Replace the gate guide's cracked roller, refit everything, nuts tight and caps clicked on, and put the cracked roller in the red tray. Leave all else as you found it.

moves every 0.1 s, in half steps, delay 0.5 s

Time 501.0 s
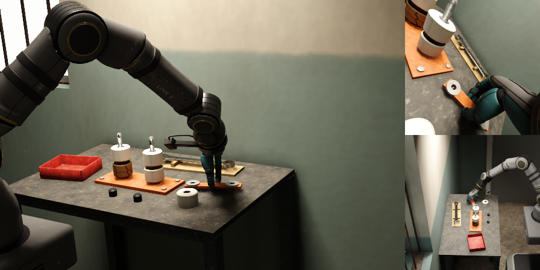C516 R500625581500600500518500598017t513524604i520554606m506554605e448531517

Rt500499500i500501500m500501500
Rt500499500i500502500m500502500
Rt500498500i500503500m500502500
Rt500498500i500503500m500503500
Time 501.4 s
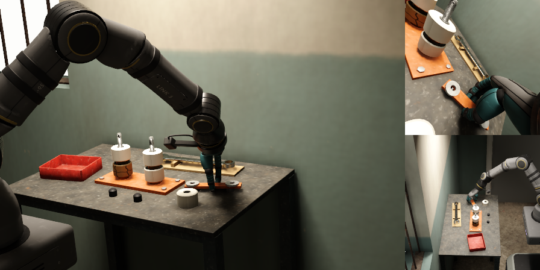C516 R499625581500600500518500598017t512523604i521553605m505554605e448531518

Rt501492500i500510500m500508500
Rt501487500i500514500m500513500
Rt501485500i500516500m500515500
Rt500490500
hold
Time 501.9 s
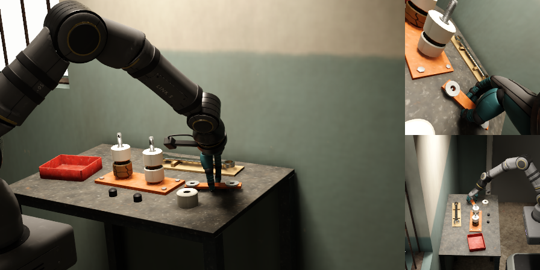C516 R499625581500600500518500598022t512521605i520556606m506556605e448530518

hold
hold
hold
Ri499500500
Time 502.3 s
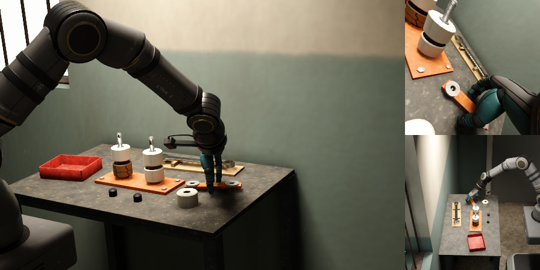C516 R499625581500600500518500598049t513508605i521571606m506570606e448530518

hold
R500496500
R500488500
R497476502
R491460504
R477446512
R457434519498498501500
R435428530
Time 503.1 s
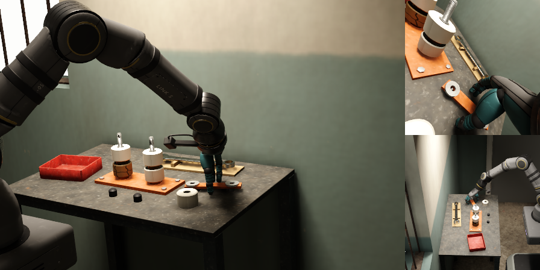C516 R499625581500600500518500598056t512505605i520574606m506573605e448530518

R420424536
R411424541500498500500
R406424541
R405424543500496500500
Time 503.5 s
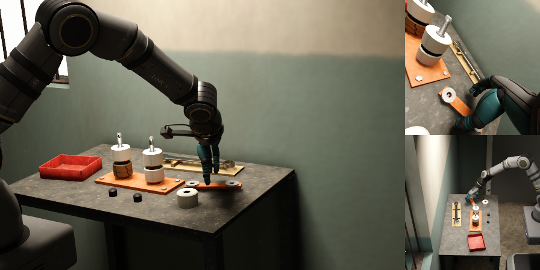C516 R497618582500600500518500598056t513505605i520574606m506573605e445528517

R403424544
R403432544500494500500
R403448544501492502500
R402476545501488502500
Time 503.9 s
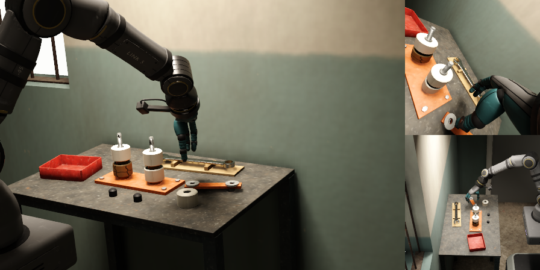C516 R484606588500600500517500599056t513505605i520574606m506573605e434520518

R400506546501482502500
R408530543498480501500
R426544534498482501500
R449552522500488500500
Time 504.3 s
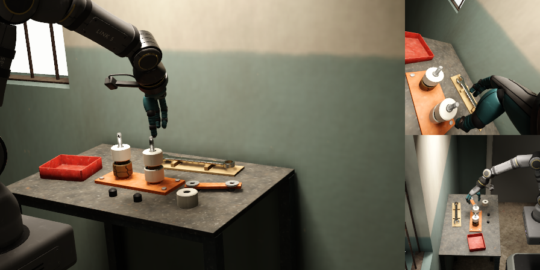C516 R468594595501600500515500599056t513505605i520574606m506573605e421514516

R474556512
R489556505
R498550501
R500540500
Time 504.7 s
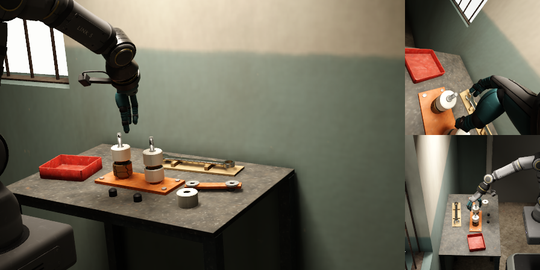C516 R452595602500600500506500600056t513505605i520574606m506573605e416512516

R500528500
R502516499
hold
hold
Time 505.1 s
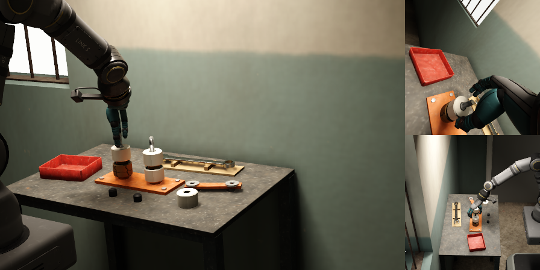C516 R447604604500600500502500600056t513505605i520574606m506573605e419514519

hold
hold
hold
hold
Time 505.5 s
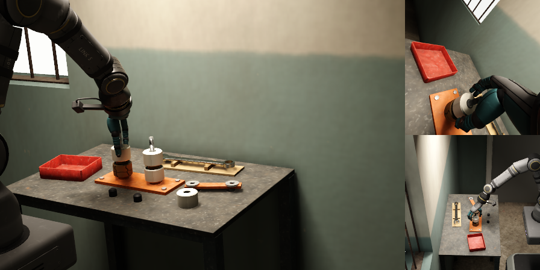C516 R447608604500600500502500600056t513505605i520574606m506573605e422515521

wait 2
Rt500505500i500496500m500494500
Rt500510500i500490500m500489500
Rt500511500i500489500m500489500
Rt500509500i500491500m500495500
Rt500498500m500499500
Rt500502499i500499499m500498499
Rt501507499i500497499m500495499
Rt501510498
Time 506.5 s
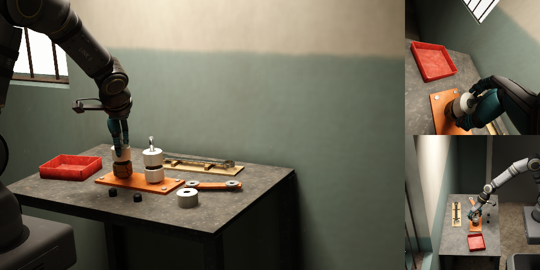C516 R447608604500600500502500600044t513511605i520568606m506566606e422515521

R503494500t501509499i500496500
R503488500t501510499i499494500m500494499
R503474500i499494499
R500460500m499493498
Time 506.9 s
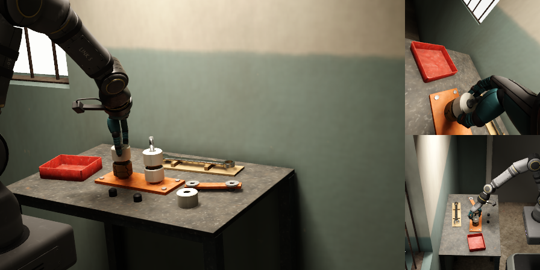C516 R447608604500600500502500600040t512511605i520564606m506564606e422515521

R500448500t501511499
R500440500
R502436499
R502434499t500512498
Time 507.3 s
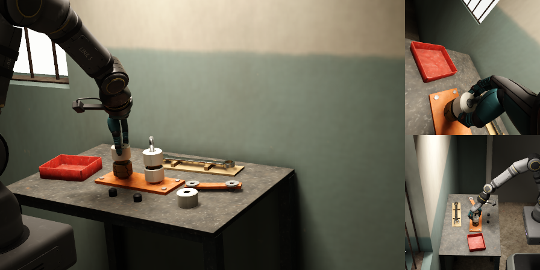C516 R448608604500600500502500600038t513513604i520564606m506564606e422515521

R494438495500492500500
R483448487500480500500
R467466475498462501500
R451492464498444501500
